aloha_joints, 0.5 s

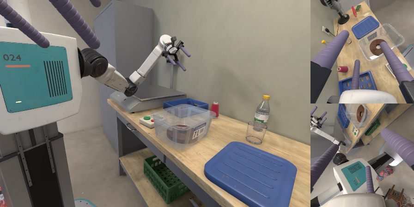R joints 131 59 78 116 129 76 -33, 446 -58 427, -9 74 -66, 89 -24 -39, 116. L joints 155 125 81 107 70 122 -83, 382 594 364, 72 -48 -50, -60 -79 -11, 89. Torso joints 778. Camera 689 -212 379, -49 82 -29, 86 52 3
[2.708, 2.179, 1.411, 1.875, 1.222, 2.125, -1.441, 0.77, 2.289, 1.038, 1.358, 2.026, 2.252, 1.330, -0.582, 1.00, 0.778]

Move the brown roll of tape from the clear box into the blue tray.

[2.568, 2.109, 1.336, 1.946, 1.145, 2.096, -1.252, 0.77, 2.289, 1.038, 1.358, 2.026, 2.252, 1.330, -0.583, 1.00, 0.779]
